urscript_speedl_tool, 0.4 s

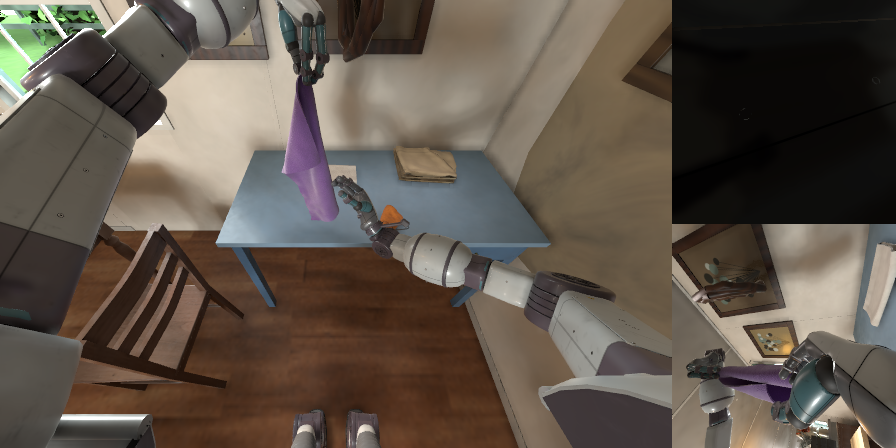R 17 467 539, -70 -70 -12, -17 1 98, 41, tips 22 27 153, 30 89 155, 6 89 155. L -66 178 599, 6 98 -19, -73 17 66, 0, tips 22 -42 155, 29 -61 154, 6 -59 154. Base. Head 0 50. Camera 1544, 0 77 64, 100 0 0

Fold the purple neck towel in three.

speedl(in_tool([-0.025, 0.000, 0.058, 0.02, 0.02, 0.01]), a=5) # right
rq_move(167) # right
set_thumb([0.000, 0.000, 0.000]) # right
set_index([0.000, 0.000, 0.000]) # right
set_middle([0.000, 0.000, 0.000]) # right
speedl(in_tool([0.000, 0.000, 0.000, 0.00, 0.00, 0.00]), a=5) # left
rq_move(255) # left
set_thumb([0.000, 0.000, 0.000]) # left
set_index([0.000, 0.000, 0.000]) # left
set_middle([0.000, 0.000, 0.000]) # left
set_base([0.000, 0.000, 0.000])
set_head([0.00, 0.00])
